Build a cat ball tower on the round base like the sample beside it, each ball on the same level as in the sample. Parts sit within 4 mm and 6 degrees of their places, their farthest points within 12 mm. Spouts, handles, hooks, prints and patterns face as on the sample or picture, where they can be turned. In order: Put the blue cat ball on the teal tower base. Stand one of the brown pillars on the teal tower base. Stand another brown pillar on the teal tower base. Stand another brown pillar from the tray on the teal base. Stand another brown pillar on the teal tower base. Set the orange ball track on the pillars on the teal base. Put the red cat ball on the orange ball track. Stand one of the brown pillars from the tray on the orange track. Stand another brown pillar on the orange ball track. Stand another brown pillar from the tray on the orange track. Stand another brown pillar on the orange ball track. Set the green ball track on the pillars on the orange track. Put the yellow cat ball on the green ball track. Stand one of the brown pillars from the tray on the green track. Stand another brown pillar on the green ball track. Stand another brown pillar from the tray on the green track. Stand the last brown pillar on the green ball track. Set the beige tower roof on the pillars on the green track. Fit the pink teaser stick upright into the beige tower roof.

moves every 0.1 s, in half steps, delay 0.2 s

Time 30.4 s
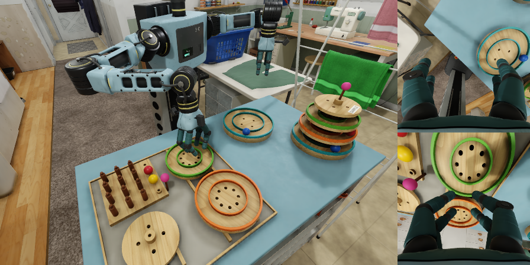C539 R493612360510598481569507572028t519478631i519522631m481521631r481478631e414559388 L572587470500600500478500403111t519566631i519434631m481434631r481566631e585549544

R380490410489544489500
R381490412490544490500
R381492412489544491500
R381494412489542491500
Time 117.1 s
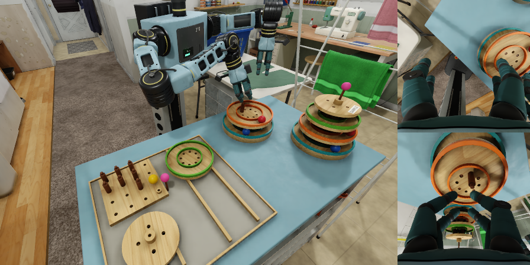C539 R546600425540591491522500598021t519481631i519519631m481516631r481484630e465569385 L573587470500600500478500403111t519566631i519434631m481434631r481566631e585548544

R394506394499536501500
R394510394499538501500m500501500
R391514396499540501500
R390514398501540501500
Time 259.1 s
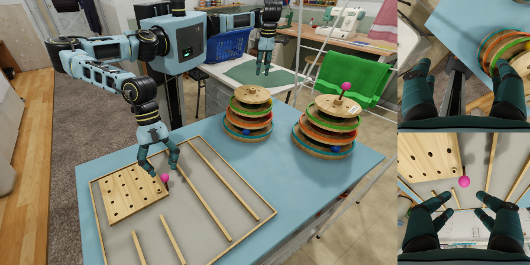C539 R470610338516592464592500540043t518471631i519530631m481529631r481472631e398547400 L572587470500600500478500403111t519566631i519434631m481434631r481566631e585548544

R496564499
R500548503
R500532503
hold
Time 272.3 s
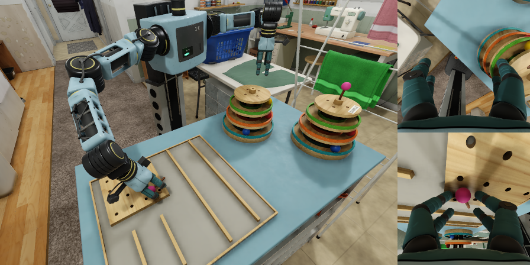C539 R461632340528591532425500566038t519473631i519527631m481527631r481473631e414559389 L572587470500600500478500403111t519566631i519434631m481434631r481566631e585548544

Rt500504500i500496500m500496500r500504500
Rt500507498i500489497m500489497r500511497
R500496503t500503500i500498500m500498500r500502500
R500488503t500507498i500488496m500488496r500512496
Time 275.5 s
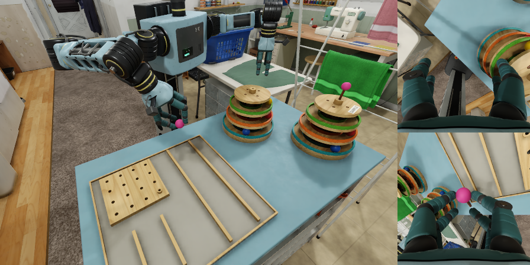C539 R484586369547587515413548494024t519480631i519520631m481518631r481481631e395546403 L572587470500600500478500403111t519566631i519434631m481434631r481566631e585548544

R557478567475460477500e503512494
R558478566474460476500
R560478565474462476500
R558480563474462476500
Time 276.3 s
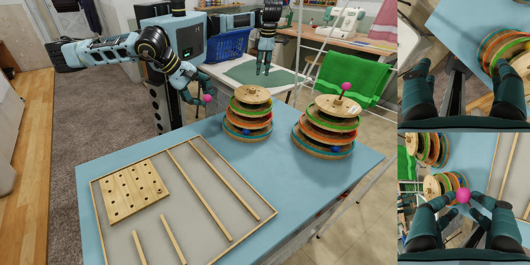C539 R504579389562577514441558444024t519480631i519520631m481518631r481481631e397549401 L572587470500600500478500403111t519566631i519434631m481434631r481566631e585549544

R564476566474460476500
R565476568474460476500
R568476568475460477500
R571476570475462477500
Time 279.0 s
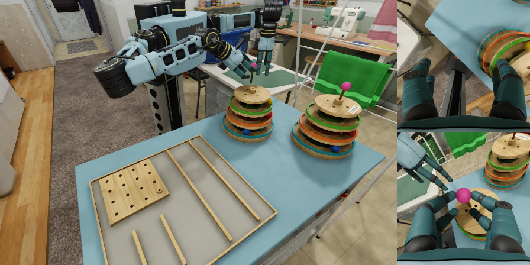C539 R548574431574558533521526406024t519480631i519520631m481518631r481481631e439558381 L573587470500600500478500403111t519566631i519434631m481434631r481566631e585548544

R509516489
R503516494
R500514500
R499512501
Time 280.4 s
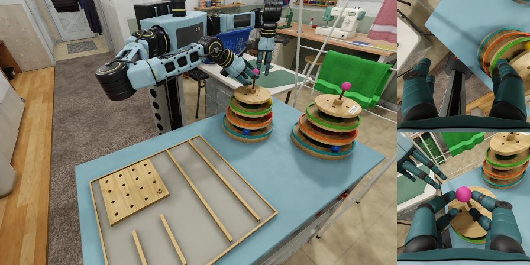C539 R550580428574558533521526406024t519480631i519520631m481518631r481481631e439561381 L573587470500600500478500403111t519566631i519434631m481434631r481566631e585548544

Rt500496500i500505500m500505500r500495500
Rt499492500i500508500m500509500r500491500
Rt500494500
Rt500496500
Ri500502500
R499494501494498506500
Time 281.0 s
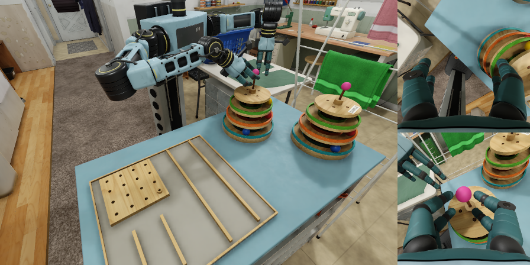C539 R550580428574558533521526406037t519473631i519526631m481525631r481475631e439561381 L573587470500600500478500403111t519566631i519434631m481434631r481566631e585548544

R499484501486498517500m500501500
R497474500476496526500
R499466501470494535500
R499466501467494538500
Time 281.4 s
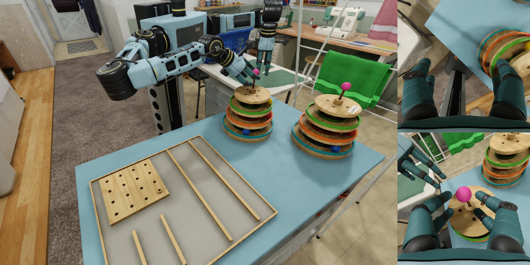C539 R550580428572561532521524405040t519472631i519528631m481528631r481472631e441560381 L572587470500600500478500403111t519566631i519434631m481434631r481566631e585548544

R499464501465494539500
R499466501467494538500e585442513
R499466501470496535500
R499474501477496525500
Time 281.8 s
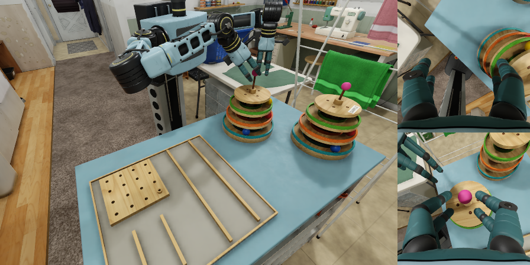C539 R549575427558579521521511403040t519472631i519528631m481528631r481472631e453554381 L573587470500600500478500403111t519566631i519434631m481434631r481566631e585548544

R499484501484498515500
hold
hold
hold
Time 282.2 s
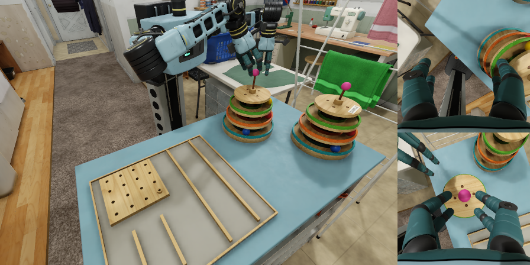C539 R549571427543589511522501402040t519472631i519528631m481528631r481472631e463546383 L573587470500600500478500403111t519566631i519434631m481434631r481566631e585548544

hold
R499500501t500505500i500495500m500495500r500505500
R499502501
R497504500t500505500i500495500r500505500
R497504500t500505500i500495500m500496500r500505500
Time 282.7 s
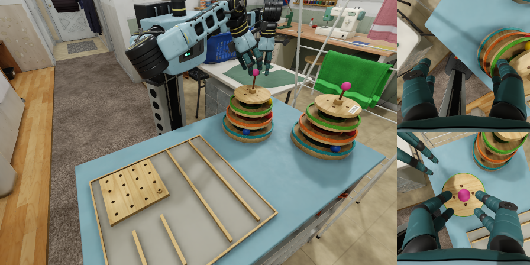C539 R549570427543590509522500403039t519473631i519528631m481527631r481473631e464545383 L573587470500600500478500403111t519566631i519434631m481434631r481566631e585548544

R497504500t500505500i500495500m500496500r500505500
R497504500t500505500i500495500m500496500r500505500
R499504501t500505500i500495500m500496500r500505500
R499504501t500505500i500495500m500496500r500505500
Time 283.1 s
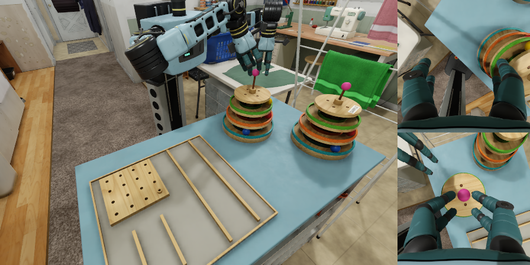C539 R549571427543590509522500402026t519479631i519521631m481522631r481479631e464546383 L573587470500600500478500403111t519566631i519434631m481434631r481566631e585548544

R499506501t500505500i500495500m500496500r500505500
R499510501t500505500i500495500m500496500r500505500
R499516501t500505500i500495500m500496500r500505500
R499524504t500505500i500495500m500496500r500505500
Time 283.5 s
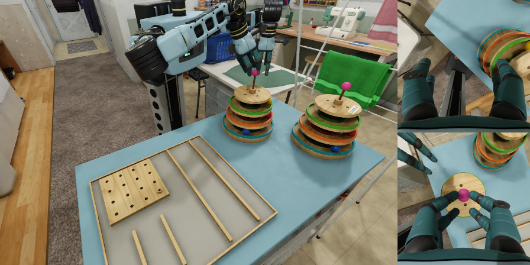C539 R549572427543590509522500403014t519485631i519516631m481518631r481484631e464546383 L573587470500600500478500403111t519566631i519434631m481434631r481566631e585548544

R499528504t500505500i500495500m500499500r500505500
R501530504t500505500i500494500m500502500r500505500
R503526503t500506500i500493499r500505500
R504524501t500504499i500492499r500505500
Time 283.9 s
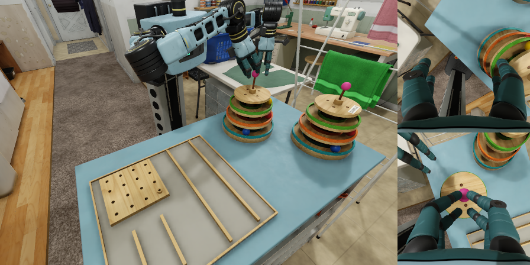C539 R549575427543590509522500403006t519490631i519513632m481514631r481490631e463548383 L572587470500600500478500403111t519566631i519434631m481434631r481566631e585548544

Rt500508496i500487494m500491497r500508496
Rt499520489i500469482m500472486r500525484
R497504500t499531479i500456465m500459471r500536468
R496494499t499534475i500453458m500460467r500536465
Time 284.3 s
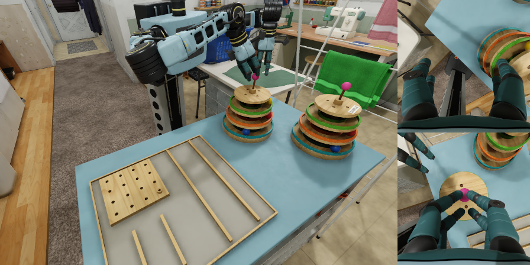C539 R549577427544589509522499403005t519491632i519512633m481515630r481496631e463549383 L572587471500600500478500403111t519566631i519434631m481434631r481566631e585548544

R496494499
R496498499t499532477
Rt500524482i500458462
hold
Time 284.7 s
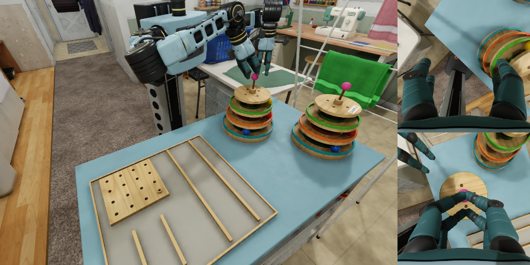C539 R549576427544590509522499403000t519499627i519507630m481509629r481500628e463549383 L573587470500600500478500403111t519566631i519434631m481434631r481566631e585548544

Rt500497504i500497501m500500502r500496503
hold
R497492503t500480504i500514500m500512502r500479503
R499474501t500470502i500524499m500523501r500470501
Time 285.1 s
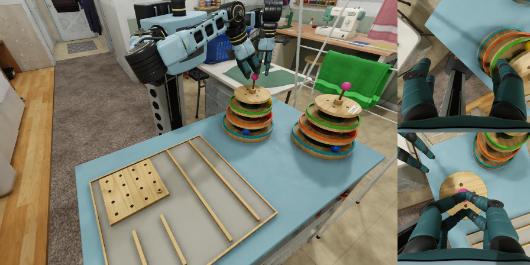C539 R549576427543590509522499403000t519498627i519508631m481509629r481499628e463548383 L573587470500600500478500403111t519566631i519434631m481434631r481566631e585548544

R494458494t500460500i500536499m500534500r500461500
R486450483t500468499i500531499m500530500r500468500
R471458461t500481499r500479499
R456472437
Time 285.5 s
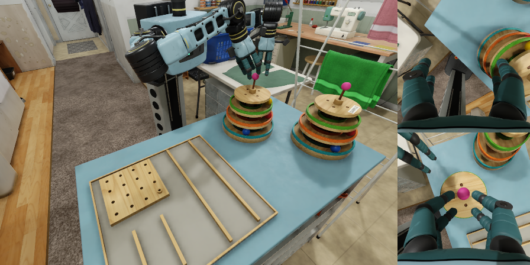C539 R549574427543590509522500403041t519470632i519527632m481528632r481473632e464547383 L573587470500600500478500403111t519566631i519434631m481434631r481566631e585548544

R445486420
R438494410
R439498411e417506494
R445498420m500501500
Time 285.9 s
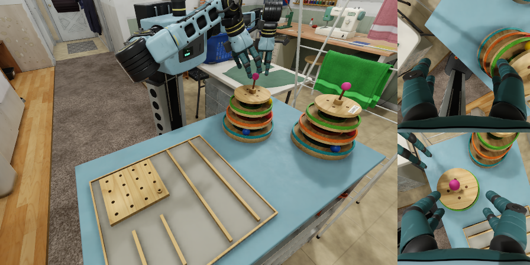C539 R543568418543590510522500403079t519452631i519547631m481547631r481453631e456547382 L573587470500600500478500403111t519566631i519434631m481434631r481566631e585548544

R453500434
R461500446
R470500457
R478500469
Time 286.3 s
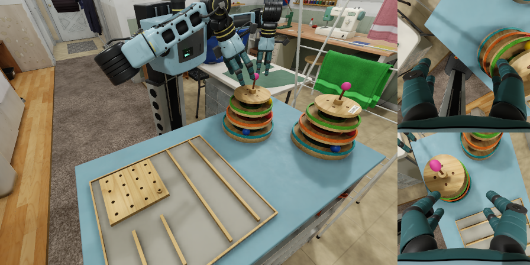C539 R534568404543590510522500403080t519452631i519547631m481547631r481452631e443548381 L572587470500600500478500403111t519566631i519434631m481434631r481566631e585549544

R485498481
hold
hold
hold
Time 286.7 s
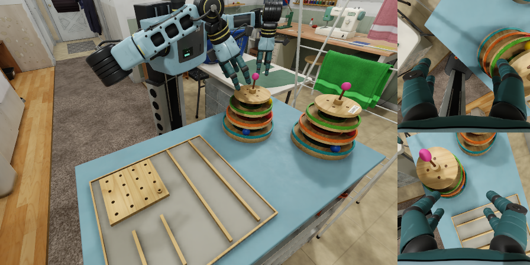C539 R530568398543590510522500403080t519452631i519547631m481548631r481452631e437549381 L572587470500600500478500403111t519566631i519434631m481434631r481566631e585549544

hold
hold
hold
hold
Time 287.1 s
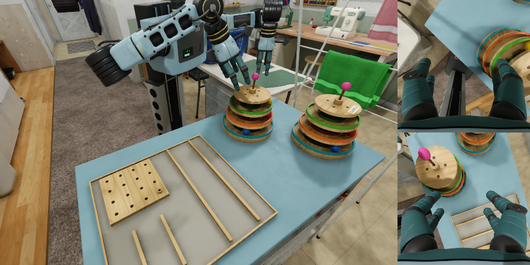C539 R530568398543590509522500403080t519452631i519547631m481548631r481452631e437549381 L573587470500600500478500403111t519566631i519434631m481434631r481566631e585549544

hold
hold
hold
hold
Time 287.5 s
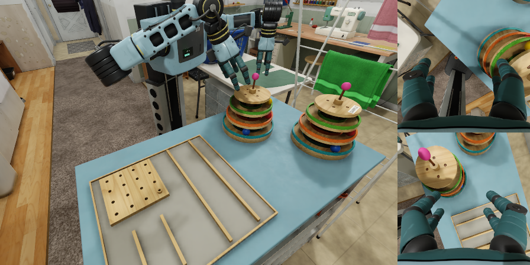C539 R530568398543590509522500403080t519452631i519547631m481548631r481452631e437549381 L572587470500600500478500403111t519566631i519434631m481434631r481566631e585548544

done
